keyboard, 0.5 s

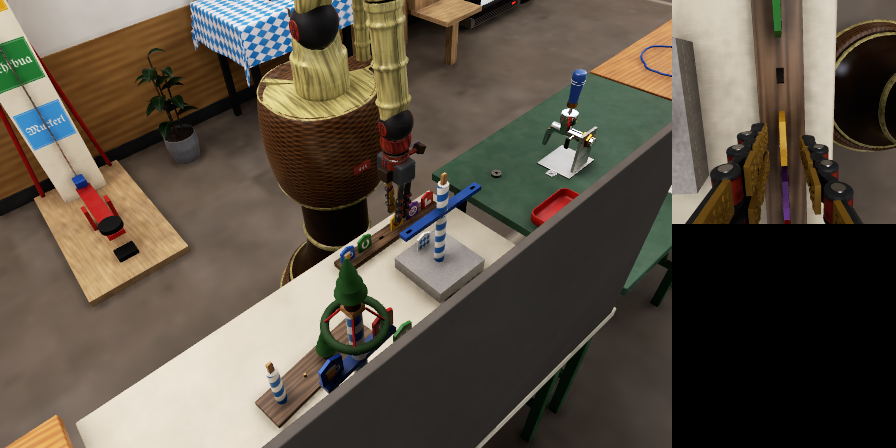R 67 928 998, -1 100 1, -63 -2 77, 28. Base. Camera 1012, -7 69 72, 99 10 0

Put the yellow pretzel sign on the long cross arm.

> a1 f26
